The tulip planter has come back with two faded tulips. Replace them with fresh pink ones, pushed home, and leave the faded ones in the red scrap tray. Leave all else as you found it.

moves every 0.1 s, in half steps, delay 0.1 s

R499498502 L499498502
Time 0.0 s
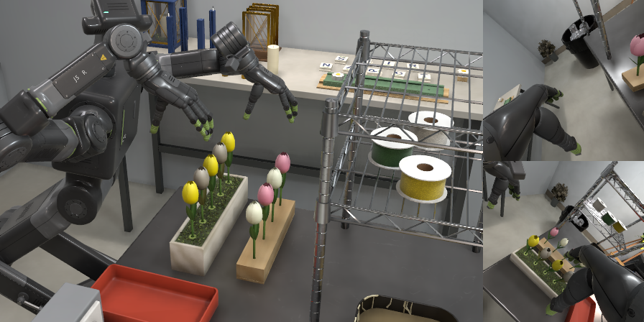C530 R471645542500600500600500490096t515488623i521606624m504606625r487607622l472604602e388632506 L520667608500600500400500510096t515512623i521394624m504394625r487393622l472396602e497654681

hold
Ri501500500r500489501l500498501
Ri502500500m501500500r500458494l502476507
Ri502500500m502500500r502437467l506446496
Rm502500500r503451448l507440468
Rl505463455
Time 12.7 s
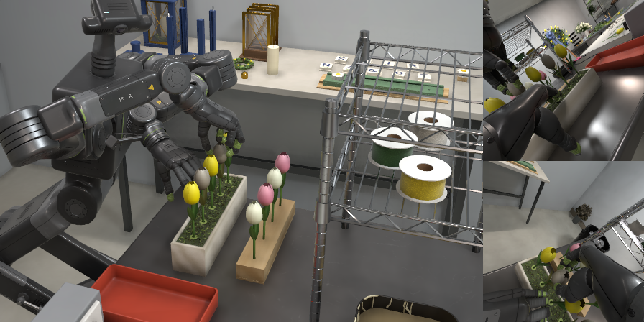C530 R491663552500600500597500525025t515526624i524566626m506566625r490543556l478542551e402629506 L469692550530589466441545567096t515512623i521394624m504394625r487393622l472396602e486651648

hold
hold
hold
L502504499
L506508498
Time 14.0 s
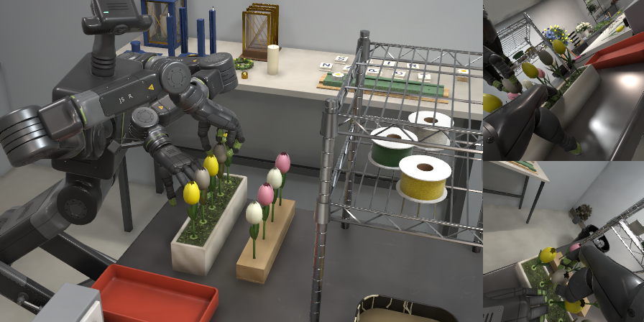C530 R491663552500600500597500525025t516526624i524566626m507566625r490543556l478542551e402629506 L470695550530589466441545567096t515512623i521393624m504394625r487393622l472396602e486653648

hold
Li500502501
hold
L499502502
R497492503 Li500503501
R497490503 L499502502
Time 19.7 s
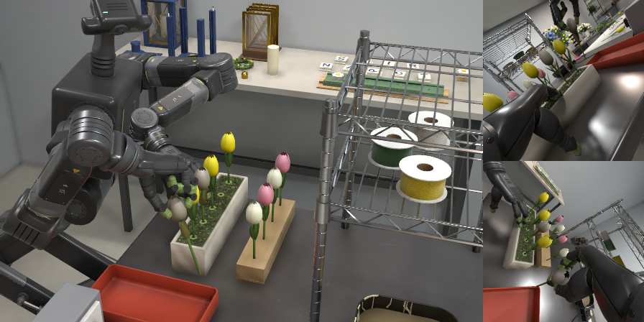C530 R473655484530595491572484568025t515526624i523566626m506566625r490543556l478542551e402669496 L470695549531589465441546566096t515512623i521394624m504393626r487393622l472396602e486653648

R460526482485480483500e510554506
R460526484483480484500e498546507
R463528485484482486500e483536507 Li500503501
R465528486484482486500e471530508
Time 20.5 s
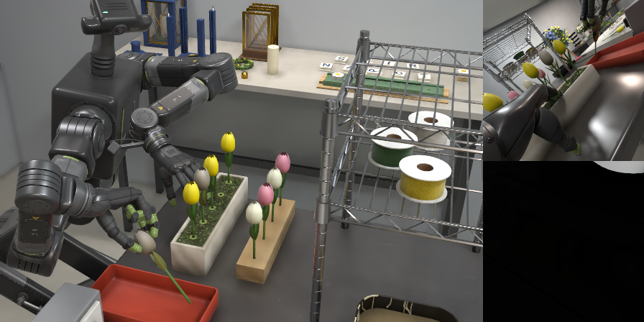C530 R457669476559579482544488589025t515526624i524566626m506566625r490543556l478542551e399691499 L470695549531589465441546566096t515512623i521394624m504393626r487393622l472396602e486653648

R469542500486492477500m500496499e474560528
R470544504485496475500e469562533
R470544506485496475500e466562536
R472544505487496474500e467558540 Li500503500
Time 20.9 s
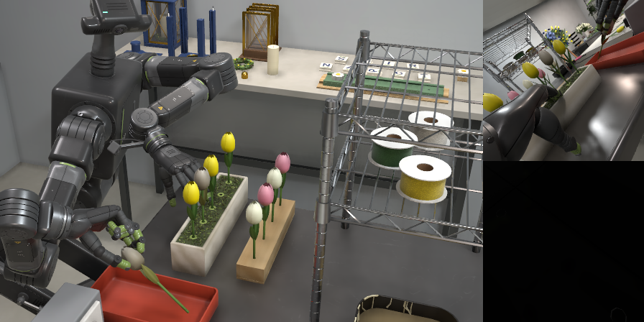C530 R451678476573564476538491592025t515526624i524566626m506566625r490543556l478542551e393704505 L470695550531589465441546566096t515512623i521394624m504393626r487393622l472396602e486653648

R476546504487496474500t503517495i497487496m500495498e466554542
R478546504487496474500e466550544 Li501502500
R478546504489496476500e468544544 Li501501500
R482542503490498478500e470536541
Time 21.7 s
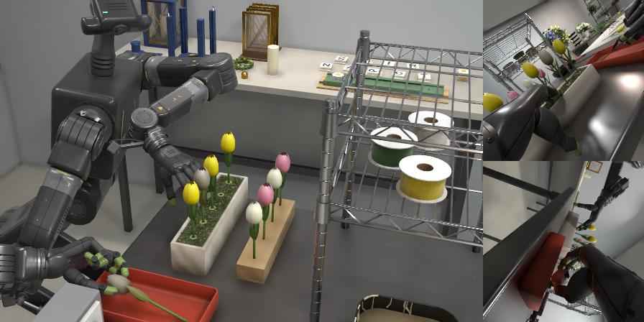C530 R443694476590534472532495595025t515525624i524566626m506566625r490543556l478542551e380722522 L470695550531589466441546566096t515512623i521394624m504393626r487393622l472396602e486653648

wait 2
R501498502500500500500 Li500499499
hold
R502498499t503517496i497487497m500495499 Li501498499
Lm500501500
Rt503518495i498487496m500495498 Li501498499
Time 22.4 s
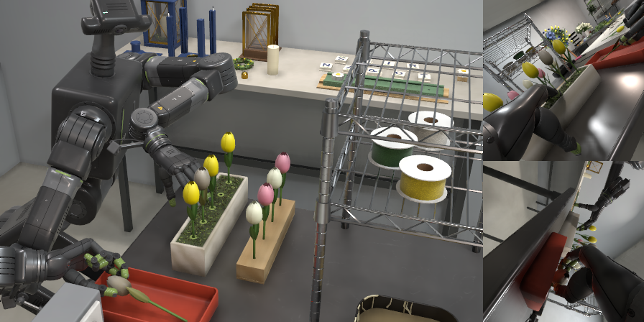C530 R444694476590534472532495595025t516525624i524566626m506566625r490543556l478542551e380722522 L470695550531589466441546566096t515512623i521393624m504393625r487393622l472396602e486653648

hold
Rt502516496i498488496m500497499
Rt501512497i498491497 Li501498499
Rt500504499i499497499m500499500
Rt500499500i501500500m500501500
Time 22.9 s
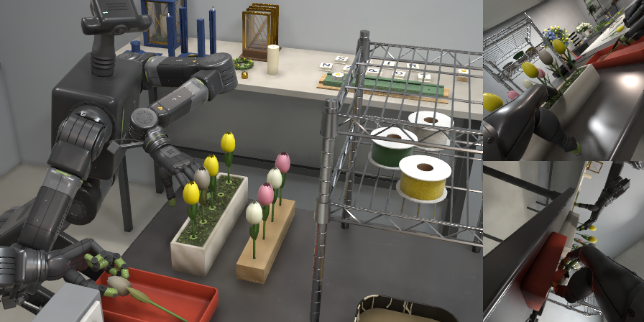C530 R444694476590534472532495595026t515525624i523566626m506566625r490543556l478542551e380722522 L470695550531589466441546566096t515512623i521393623m504393625r487393622l472396602e486653648

Rt500499500i500501500 Li501497499m500502500
Rt501499500i500502500m500502500 Li501497498
Rt501498500i500502500m500503500
Rt500495500i500507500m500506500r500499501l500499501 Li500499499m500502500
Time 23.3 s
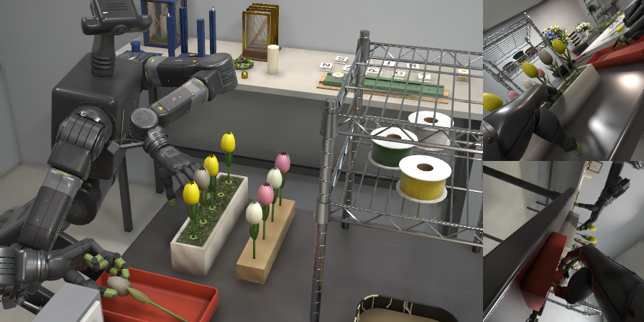C530 R444694476590534472532495595030t516523624i524568626m506568625r490543556l478542551e380722522 L470696550531589466441546567096t515512623i522391623m504393625r487393622l472396602e486653648

Rt500490500i500512500m500511500r500499502l500500503 Li500499499
Rm500510500r500498506l500499504 Li500499499
Rt500495500r500499504 Li500499499
Rr500497504l501498505
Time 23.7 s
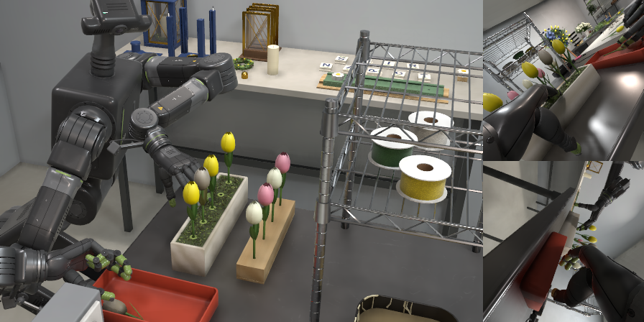C530 R444694476590534472532495595050t516514624i524579626m506579625r490541560l478541554e380722522 L470695550531589466441546567096t515512623i521392623m504393625r487393622l472396602e486653648

Rr500498504l501498503 Li500499499
Rl501499503 Lm500502501
hold
Rr500501501l500500501
Rr500501501l500500501
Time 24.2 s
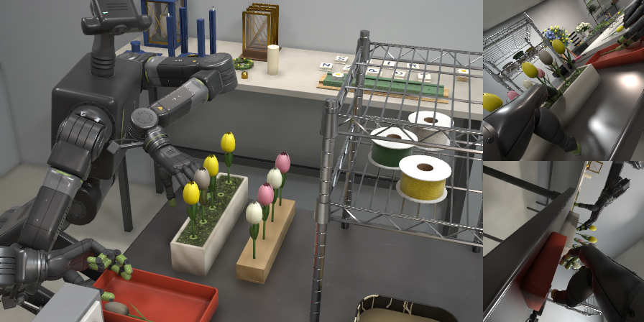C530 R444694476590534472532495595052t515513624i524580626m506580625r490540565l479539559e380722522 L470695550531589466441546567096t515512623i521392623m504393625r487393622l472396602e486653648

Rr500501501
R502496501t500498500i500502499m500502500
R502488501502500506500e492486492 Lm501503500
R505478503505500511500i500502500e481472482
R507468502509500516500e472456474
R509460504511502520500e481448468
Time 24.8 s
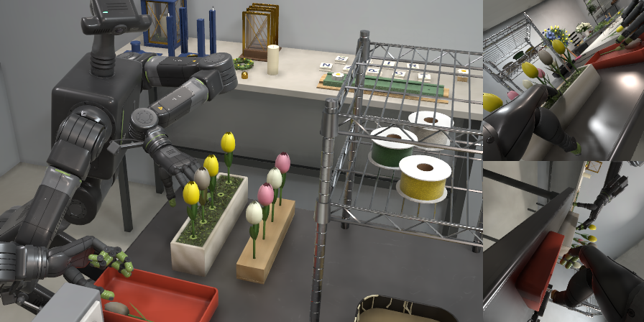C530 R444692476588538473532494595056t515511624i524582625m506582625r490540566l479539560e378719520 L470695550531589466441546567096t515512623i521392623m504394625r487393622l472396602e486653648

R511452503513504524500e492444463
R513450503513504524500 Lm500502501
R516450504515506525500
R516452506515506525500
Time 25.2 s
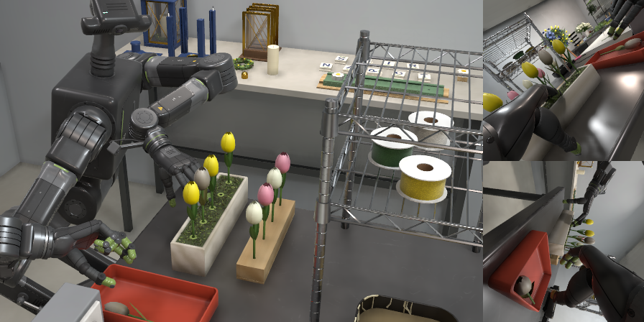C530 R446684476580555475535491593056t515511624i524583626m506582625r490540566l479539560e376708513 L470695550531589466441546567096t515512623i521392623m504394625r487393622l472396602e486653648

R516452506516508523500
R517452508516508523500
R520452511516510523500
R522454513516512523500
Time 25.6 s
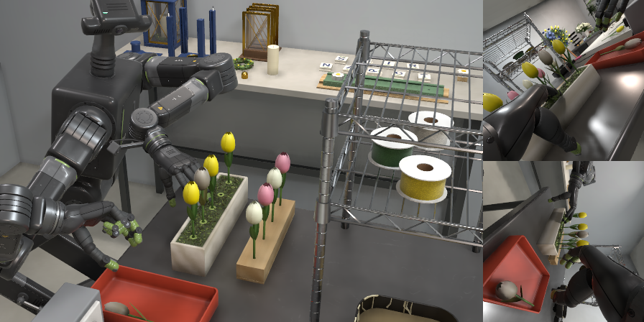C530 R449674477568571479542487590056t515511624i524583626m506582625r490540566l479539560e379696506 L470695550531589466441546567096t515512623i521392623m504394625r487393622l472396602e486653648

R523456515518514520500
R523458517517516518500
R522458521515516519500
R523458523515516519500
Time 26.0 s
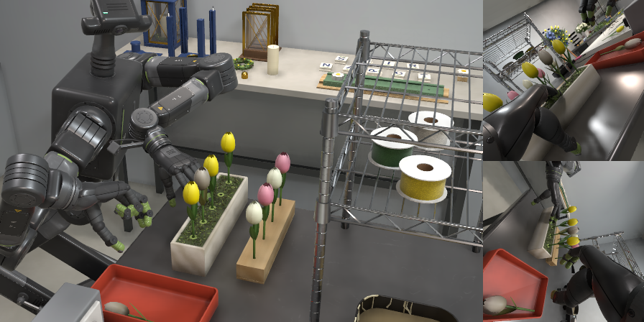C530 R453666480554583483553482583056t515511624i524583626m506582625r490540566l479539560e384686501 L470695550531589466441546567096t515512623i521392623m504394625r487393622l472396602e486653648

R525462522515518517500
R527466524515520517500
R528466526515520517500
R528468528513520517500
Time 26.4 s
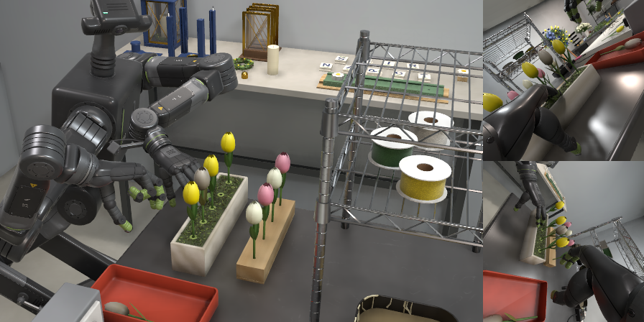C530 R458658485540591487566481573056t515511624i524583626m506582625r490540566l479539560e389678498 L470695550531589466441546567096t515512623i521392623m504394625r487393622l472396602e486653648

R531472531513520517500
R532476535512520515500 Li500498499
R533480539510520516500
R534484543509522518500 Lm500502500
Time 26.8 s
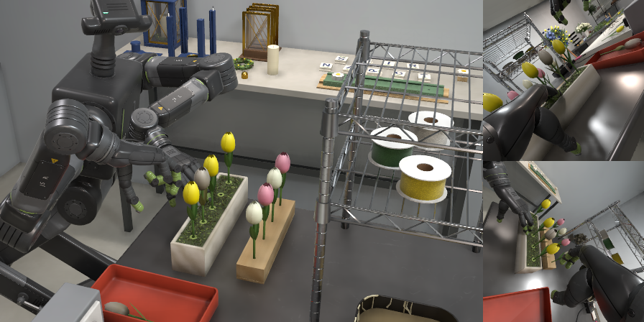C530 R464653491526596492578484560056t515511624i524583626m506582625r490540566l479539560e395671497 L470695550531589466441546567096t515512623i521392623m504394625r487393622l472396602e486653648

R537486546509522516500
R538486550509522516500
R540486556509522516500
R539488562507522517500
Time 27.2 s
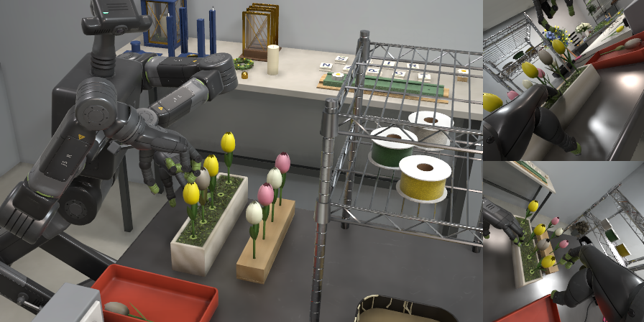C530 R471650500512599495589491546056t515511624i524583626m506582625r490540566l479539560e400665496 L470695550531589466441546567096t515512623i521392623m504394625r487393622l472396602e486653648

R538490566506522515500
R537494569505520511500
R529504563503516505500
R519516557502512501500
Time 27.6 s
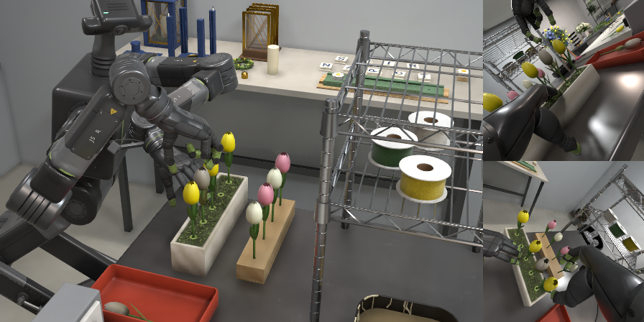C530 R479649514501600499595499531056t515511624i524583626m506582625r490540566l479539560e407657496 L470695550530589466441546567096t515512623i521392623m504394625r487393622l472396602e486653648

R512522544
R506520531500502500500
R502512516500502500500
hold
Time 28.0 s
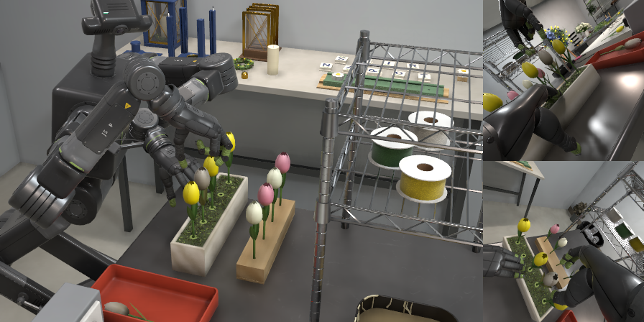C530 R482653523500600500597500525056t515511624i524583626m506582625r490540566l479539560e408657496 L470695550530589466441546567096t515512623i521392623m504394625r487393622l472396602e486653648

R499498502
R499498502
Rt500503500i500498500m500498500
R499504502t500504500i500499500
R499510502t500511499i499495499m500495499r500500498l500500498
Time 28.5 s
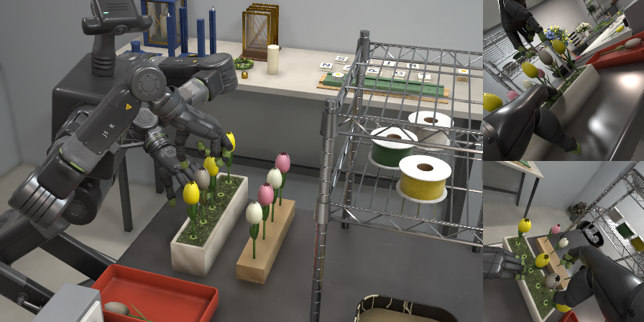C530 R483654524500600500597500525054t515512624i524582626m506581625r490540566l479539560e407658496 L470695550530589466441546567096t515512623i521392623m504394625r487393622l472396602e486653648

R501518502t500502500i500499500m500499500r500500501l501500500
R501522502t500498500i500499500r500500501
R499526502l500500501
R498526501 Lm501501501
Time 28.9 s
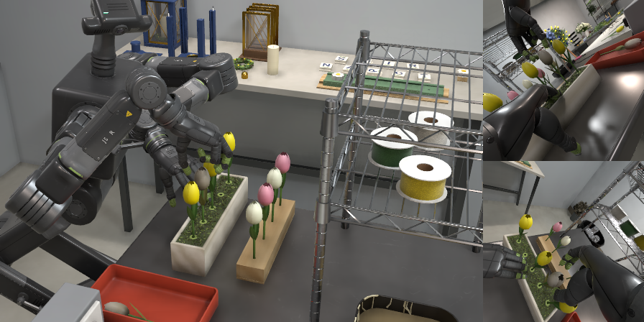C530 R483657524500600500597500525048t515517624i524580625m506579625r490540566l479539559e406660496 L470695550530589466441546567096t515512623i521392623m504394625r487393622l472396602e486653648

R498520501
R499512502
R499506502
Lm500502500
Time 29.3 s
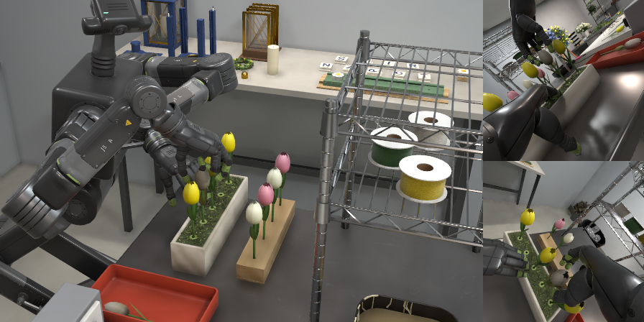C530 R483662524500600500597500525050t515514624i524580625m506579625r490540566l479539560e404662496 L470695550531589466441546567096t515512623i521392623m504393626r487393622l472396602e486653648

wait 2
Rt500505500i500495500m500495500
hold
Rt500505500i500495500m500495500
Rt500504500i500495500m500495500
